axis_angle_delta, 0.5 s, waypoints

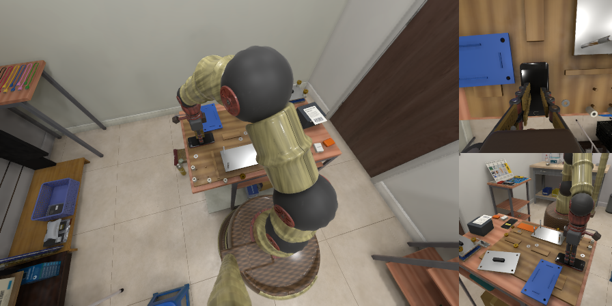R 532 226 47, -1 -1 -100, -100 -6 1, 24. Camera 40 180 760, 46 -10 -88, -21 -98 0

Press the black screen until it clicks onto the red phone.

position: -0.1 0.0 0.5; rotation: -0.20 -0.98 -0.05 0.4; gripper: 6.4
